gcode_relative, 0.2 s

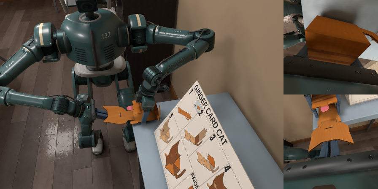R 383 29 34, -1 86 -50, 100 1 0, 5. L 381 173 24, 0 -22 -98, 100 0 0, 79. Base. Camera 1077 67 799, -72 11 -68, 17 99 -2

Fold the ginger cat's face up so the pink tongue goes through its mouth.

T1 G91 G1 X-0.1 Y15.7 Z17.6 A0.0 B0.0 C0.0 S7.4
T2 G91 G1 X0.0 Y-0.4 Z-6.8 A0.0 B0.0 C0.0 S76.7
